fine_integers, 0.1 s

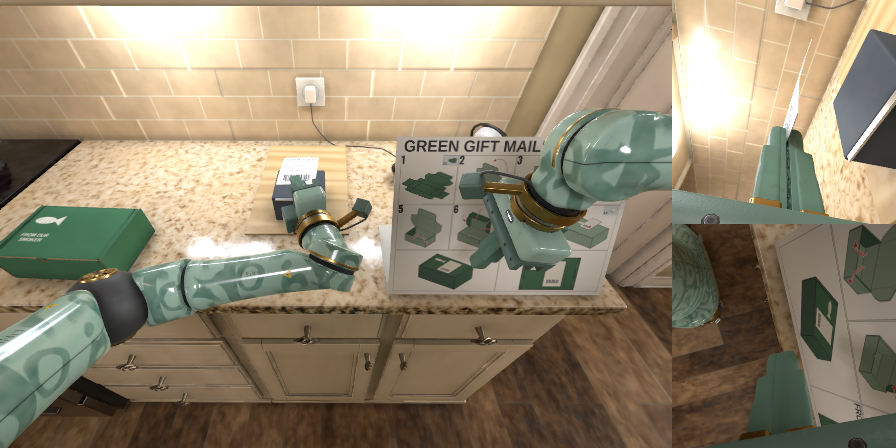R 395 -219 161, 14 14 -98, 99 -1 14, 0. L 574 77 168, 94 34 -3, -2 -1 -100, 0. Base. Head 0 46. Camera 131 0 511, 70 0 -72, 0 -100 0
39542,-21927,16085,22096,22073,3173,0,57435,7744,16843,-13771,9633,-9413,27,0,0,0,8,7987

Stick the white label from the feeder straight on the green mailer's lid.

39518,-21960,16080,22095,22071,3177,29,53749,5601,17246,-13747,9613,-9423,21,-1,-6,0,12,7988
